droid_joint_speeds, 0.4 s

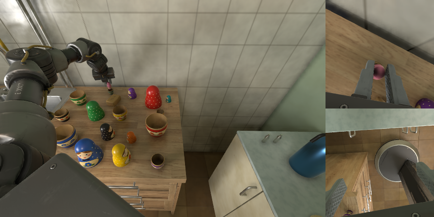R joints 146 39 -109 135 -70 42 -123, 355 -240 301, 0 0 -100, -78 -63 0, 110. L joints 98 64 -107 60 -60 -12 -50, 591 727 92, 36 36 -86, 70 -71 0, 18. Torso joints 772. Base. Head 31 43. Camera 121 43 564, 63 38 -68, 51 -86 0

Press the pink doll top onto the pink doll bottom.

[0.00, 0.00, 0.00, 0.00, 0.00, 0.00, 0.00, 0.00, -0.17, -0.02, 0.00, -0.05, 0.17, 0.03, 0.00, 1.00, 0.000, 0.000, 0.000, 0.000, 0.00, 0.00]
